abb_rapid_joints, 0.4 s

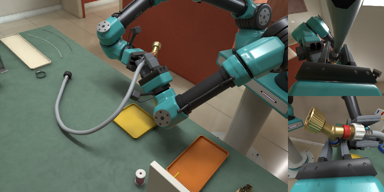R joints -3 64 56 58 100 43, 685 -27 171, -45 89 -7, 83 44 33, 25. L joints 0 64 73 111 95 -69, 728 -2 220, 19 -77 61, -41 50 76, 33. Camera 1038 581 617, -37 -67 -64, -90 43 6
T_ROB_R: MoveAbsJ [-3.3,63.5,56.4,58.3,99.5,42.9], vmax, fine, tool0;
T_ROB_R: g_MoveTo 25.2;
T_ROB_L: MoveAbsJ [-0.2,64.0,73.2,111.0,95.5,-69.0], vmax, fine, tool0;
T_ROB_L: g_MoveTo 32.7;

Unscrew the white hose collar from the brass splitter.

T_ROB_R: MoveAbsJ [-3.3,63.5,56.4,58.4,99.5,42.5], vmax, fine, tool0;
T_ROB_R: g_MoveTo 0.3;
T_ROB_L: MoveAbsJ [-0.2,60.5,76.4,107.3,86.9,-65.4], vmax, fine, tool0;
T_ROB_L: g_MoveTo 0.0;
